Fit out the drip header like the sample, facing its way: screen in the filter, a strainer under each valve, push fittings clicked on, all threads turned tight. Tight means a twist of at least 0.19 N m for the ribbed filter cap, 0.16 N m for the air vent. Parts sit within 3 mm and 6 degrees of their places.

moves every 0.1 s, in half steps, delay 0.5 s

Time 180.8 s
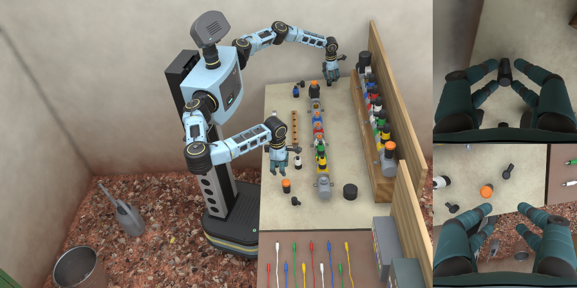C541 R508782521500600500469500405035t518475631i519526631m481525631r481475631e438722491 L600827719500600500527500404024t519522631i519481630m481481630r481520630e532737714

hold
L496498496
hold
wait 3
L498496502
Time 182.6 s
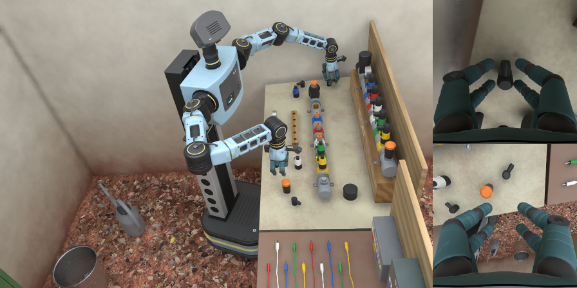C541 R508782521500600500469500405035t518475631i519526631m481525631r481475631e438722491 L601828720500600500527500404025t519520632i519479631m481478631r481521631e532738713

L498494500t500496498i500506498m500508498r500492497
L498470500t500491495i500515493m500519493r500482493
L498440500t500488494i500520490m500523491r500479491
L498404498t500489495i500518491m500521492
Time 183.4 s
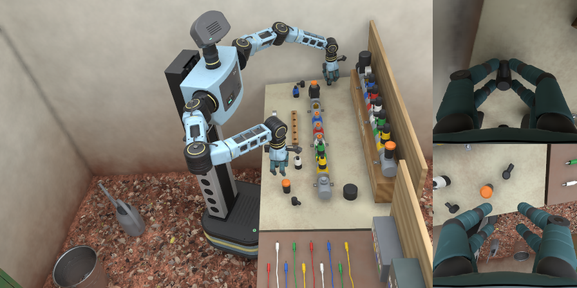C541 R508782521499600500469500405035t518475631i519526631m481525631r481475631e438722491 L601827720500600500527500404009t519511631i519486631m481482631r481515631e532738714

L498348500
L498348500t499485493
L496352498
L496374498
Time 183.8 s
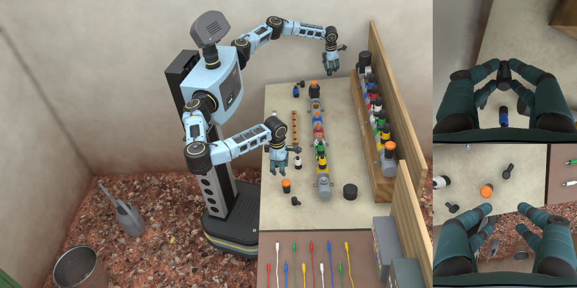C541 R508782521500600500469500405035t518475631i519526631m481525631r481475631e438722491 L601808719501600500527500404008t519511630i519487631m481482631r481515631e527732719

L496402498
L496438498
hold
hold
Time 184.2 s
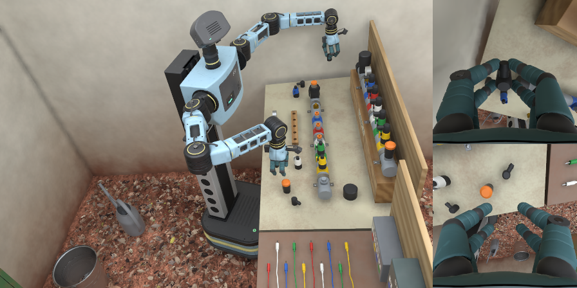C541 R508782521499600500469500405035t518475631i519526631m481525631r481475631e438722491 L601784719501600500527500404007t519511630i519487630m481482631r481515631e524727722

L498496500
hold
hold
B498497500
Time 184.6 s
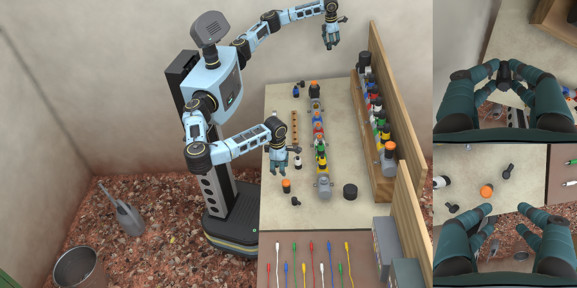C541 R508782521500600500469500405035t518475631i519526631m481525631r481475631e438722491 L601769719500600500527500404007t519511630i519487630m481482631r481515631e525725722

B491488500
B481475501
B473463502
B468457502
B467456501
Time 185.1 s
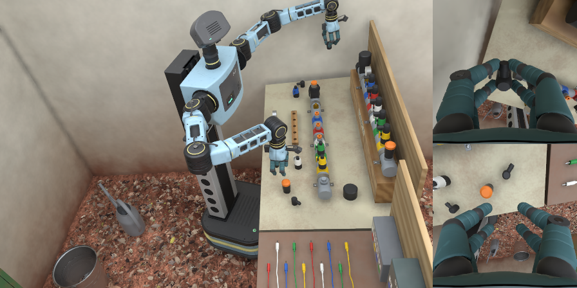C541 R508782521500600500469500405035t518475631i519526631m481525631r481475631e438722491 L601768719500600500527500404007t519511630i519487630m481482631r481515631e525724721

B470461501
R508500505500500500500 B477470501
Lt500486494 B487482501
hold
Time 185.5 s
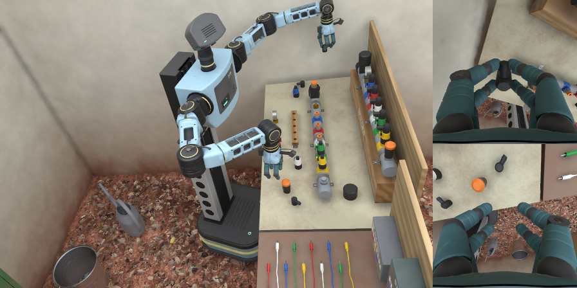C541 R499782517499600500470499405035t518475631i519526631m481525631r481475631e427722486 L591769715499600500527500404007t519511630i519487630m481482631r481515631e514724717

hold
hold
hold
hold
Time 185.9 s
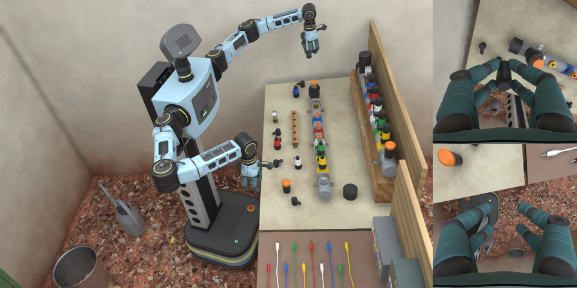C541 R479782505500600500470500405035t518475631i519526631m481525631r481475631e410722476 L570767704500600501528500404007t519511630i519487630m481482631r481515631e496724706

hold
hold
hold
L500500500
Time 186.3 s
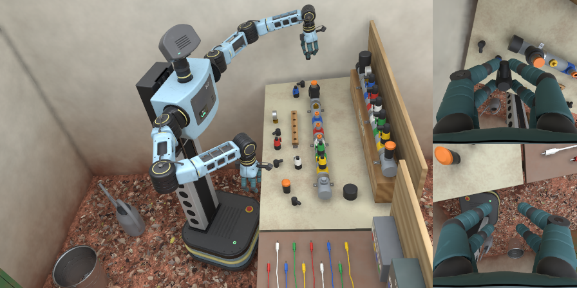C541 R480782505500600500470500405035t518475631i519526631m481525631r481475631e409722475 L571769704499600500528500404007t519511630i519487630m481482631r481515631e494724705

hold
hold
hold
hold
